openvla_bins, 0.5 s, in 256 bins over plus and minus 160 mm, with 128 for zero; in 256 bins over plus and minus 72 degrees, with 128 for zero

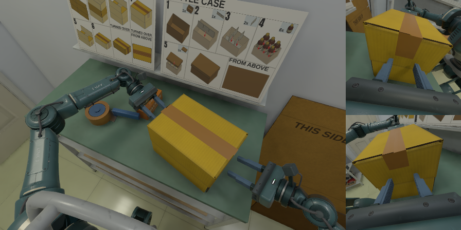R 200 164 549, -70 -29 65, 66 -62 43, 50. L -48 -4 673, 71 70 -9, -66 61 -43, 50. Base. Camera 679, -1 -57 -82

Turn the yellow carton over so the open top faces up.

118 121 133 128 128 128 117 139 135 123 128 128 128 116 128 128 128
